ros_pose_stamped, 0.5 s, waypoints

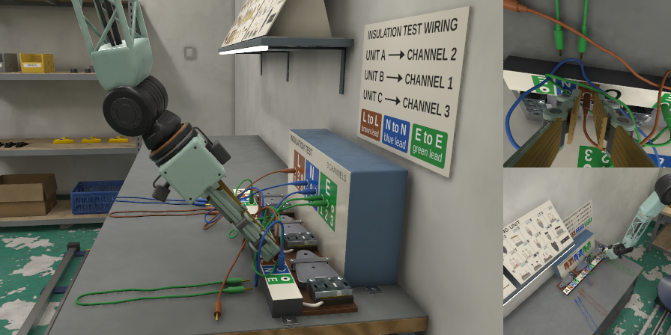R 752 486 70, 64 1 -77, -1 100 1, 21. Base. Camera 618 -262 404, 14 96 -24, 99 -14 1
pose: {position: {x: 0.7517, y: 0.4865, z: 0.0697}, orientation: {x: -0.002, y: 0.940, z: 0.004, w: 0.342}}
gripper: {position: 0.0207}
base: {forward: 0.0000, left: 0.0000, turn_left: 0.000}

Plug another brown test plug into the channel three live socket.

pose: {position: {x: 0.6863, y: 0.4812, z: 0.1443}, orientation: {x: -0.071, y: 0.933, z: -0.088, w: 0.343}}
